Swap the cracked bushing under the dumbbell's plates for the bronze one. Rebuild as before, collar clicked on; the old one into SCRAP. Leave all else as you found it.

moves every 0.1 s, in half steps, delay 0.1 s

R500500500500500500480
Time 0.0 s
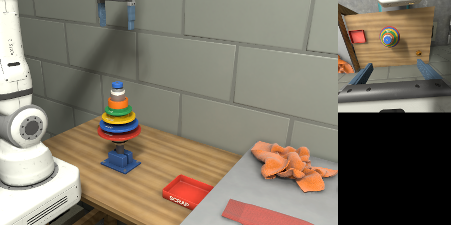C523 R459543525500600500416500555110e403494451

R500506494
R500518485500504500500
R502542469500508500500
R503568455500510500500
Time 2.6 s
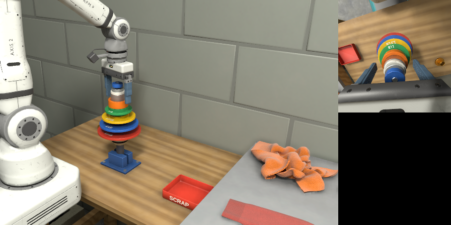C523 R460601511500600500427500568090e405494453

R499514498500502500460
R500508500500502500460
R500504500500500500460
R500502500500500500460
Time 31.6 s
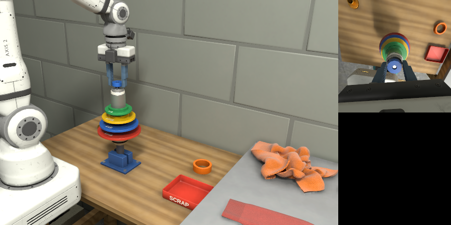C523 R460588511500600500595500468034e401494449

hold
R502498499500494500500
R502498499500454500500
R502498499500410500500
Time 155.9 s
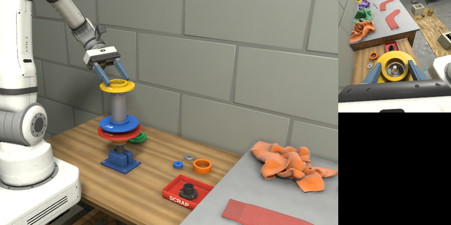C523 R461584510557562446431500428066e408496468

R498514501
R499516503
R500510500
hold
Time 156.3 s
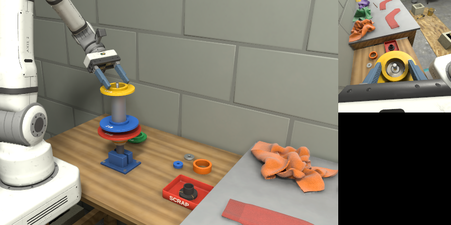C523 R461587511557562446431500428066e408496469

hold
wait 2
R498514501
R498532501
R501560502
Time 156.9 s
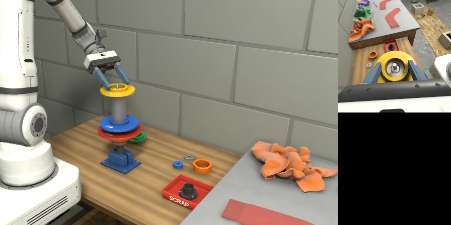C523 R461589510557562446431500428066e408496470

R501576502
R500582500
R498570501
R497550499
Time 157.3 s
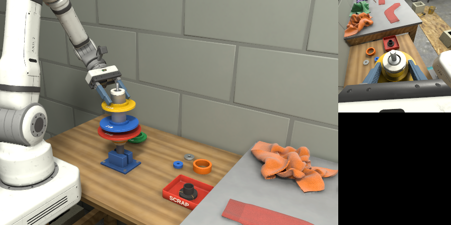C523 R461603511557562446431500428066e411499481

R497530499
R498514501
R500508500500500500524
R500504500
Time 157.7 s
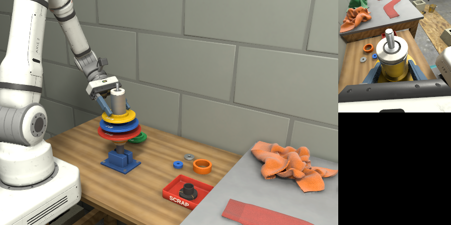C523 R461611510557562446431500428066e413501487

R499502498
hold
hold
hold
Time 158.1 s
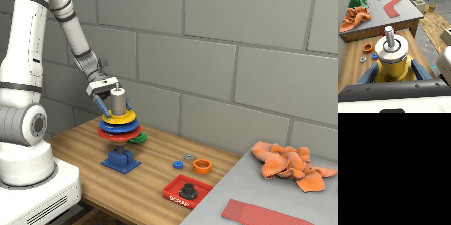C523 R461612510557562446431500428087e413501488

R500500500
hold
hold
R500500500
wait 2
R489494509
R475486523
R455476543
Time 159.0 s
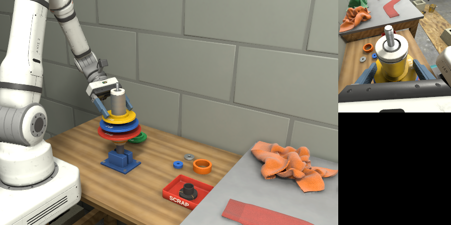C523 R460612511557562446431500428090e413502488

R443470556
R446472557
R461484551500498500500
R489508557500494500500
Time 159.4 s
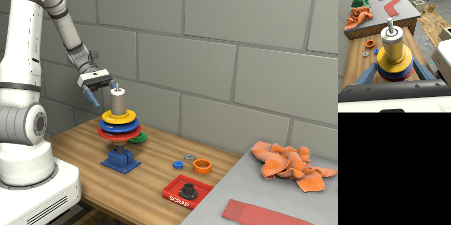C523 R450607521557562446431500427090e409502490

R513532568500492500500
R535554579500490500500
R548566580501488502500
R553572575501488502500
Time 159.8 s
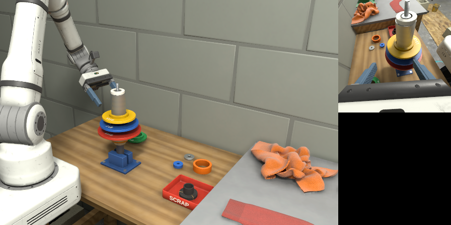C523 R451612534560561448435500424090e409507501

R555574575502488499500
R553578571502488499500
R551582565502486499500
R547588556500486500500
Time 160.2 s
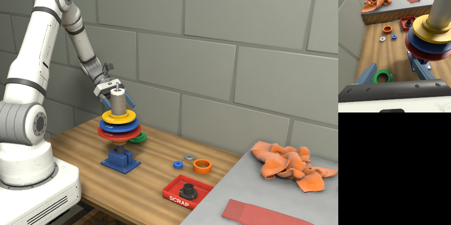C523 R462626549563562453441500419090e415519516

R540588548500488500500
R526572530500492500500
R513550516502494499500
R503524503
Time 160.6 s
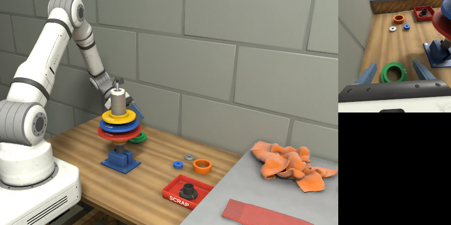C523 R470643558566562458447499415090e419532528

R501510502
hold
hold
hold
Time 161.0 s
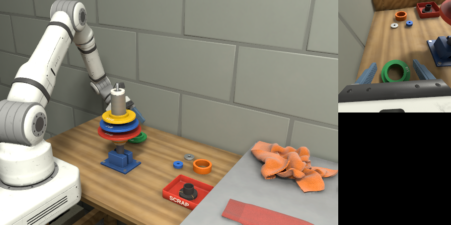C523 R470647559567562459448500415090e420534530

R500514500
R500528500
R500540500
R498540501
R498532501
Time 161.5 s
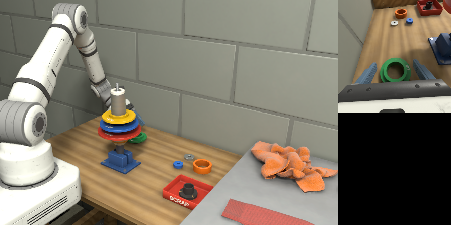C523 R470651559567562459448500415090e420537532

R500520500500498500460
R502508499500498500460
R500504500500500500460
R500502500500500500460
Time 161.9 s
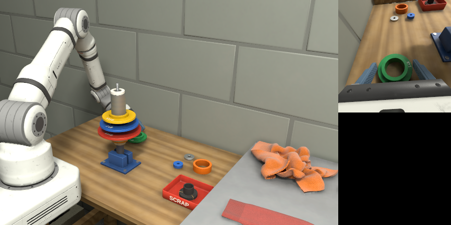C523 R470656559568562460449500414085e421541534

R499500498500500500460
R499498498500500500460
R500498500500500500490
R500498500500500500490
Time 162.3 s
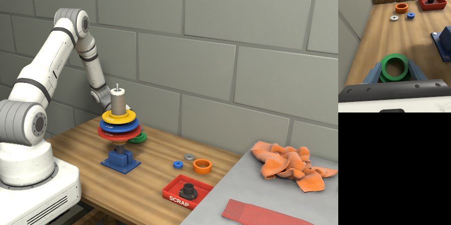C523 R470656559568562459449500414066e421541534

R500498500500500500490
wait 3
R500484500
R500464500
R499430498500502500500
R496404495500504500500
R498386494500506500500
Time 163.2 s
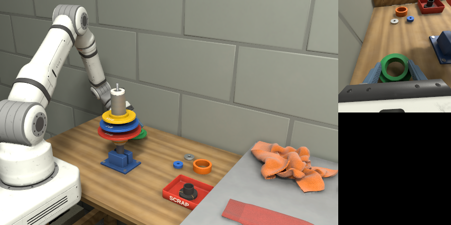C523 R470650559567562459448500414066e420537531

R497384488500508500500
R496384484499508498500
R496386480499508498500
R494386474500506500500
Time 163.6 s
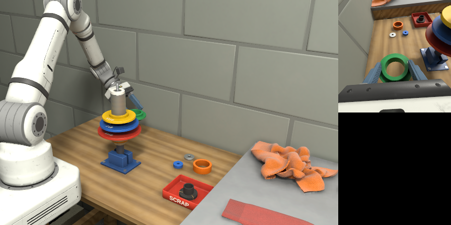C523 R469628557565562456444500417066e418523520

R494388470500506500500
R493388462499506498500
R491392458499508498500
R490396450500508500500
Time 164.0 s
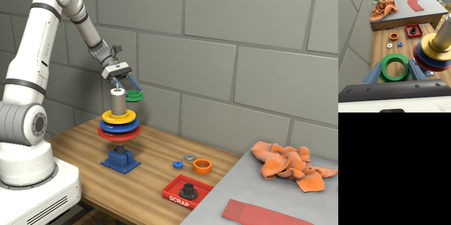C523 R468605551563562454441500419066e416512506

R489400442500508500500
R488404434499506498500
R486412426499508498500
R484424416
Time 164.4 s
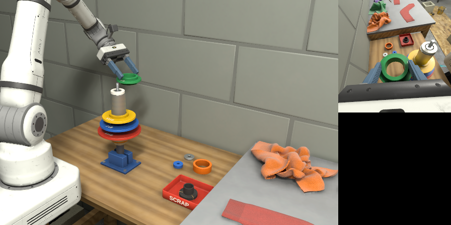C523 R466583538561562450437500423066e411501486

R482436406500508500500
R480456400497508499500
R481478402497508499500
R486506424
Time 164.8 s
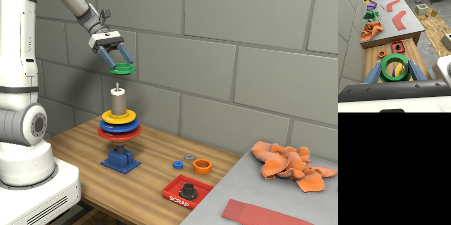C523 R463573522558562448433500426066e408496471

R490526450500504500500
R495546478
R500552494
R500544500
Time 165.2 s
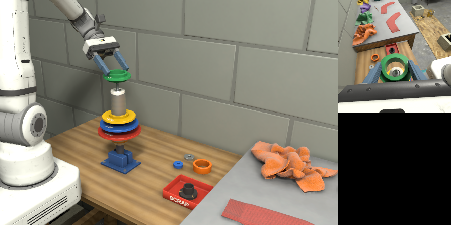C523 R461577510557562446431500427066e406495464

R498528501
R498512501
hold
R500498500
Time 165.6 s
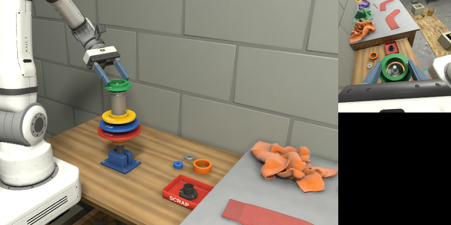C523 R461584510557562446431500428066e407495467

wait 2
R501502502
R501508502499500498500
R501512502
R499514503
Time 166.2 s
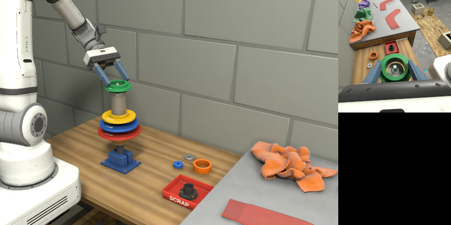C523 R461585510557562446431500428066e408496468

R498512501
R500510500
hold
hold
